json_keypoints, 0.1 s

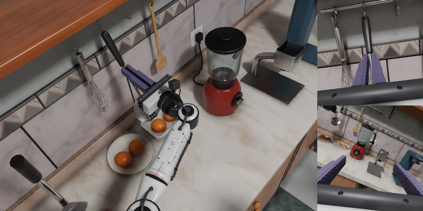R 437 -329 290, 67 74 -7, 73 -63 27, 128. L 665 567 411, 70 71 14, 71 -70 1, 8. Camera -4 385 1017, 64 10 -76, 0 -99 -13
{"right": {"points": [357.2, -417.7, 298.7, 383.2, -282.1, 270.5, 491.1, -375.2, 310.1]}, "left": {"points": [581.8, 481.9, 394.5, 675.2, 556.7, 411.0, 655.2, 576.4, 410.9]}}

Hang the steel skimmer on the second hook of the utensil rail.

{"right": {"points": [357.2, -418.0, 298.8, 383.2, -282.3, 270.6, 491.1, -375.5, 310.3]}, "left": {"points": [598.2, 499.9, 367.8, 686.2, 574.6, 402.2, 671.7, 589.0, 402.1]}}
